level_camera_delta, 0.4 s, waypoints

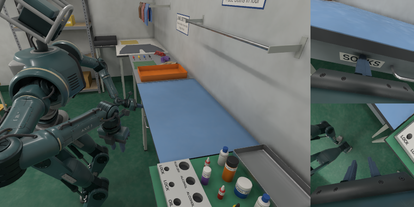R -154 543 541, 4 99 17, 95 1 -30, 33. L -86 746 1181, 92 33 20, 21 -1 -98, 0. Base. Camera 1472, 0 52 86, 100 0 0

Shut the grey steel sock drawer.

R501500501500500500500 L516500508500498502501 B500500500
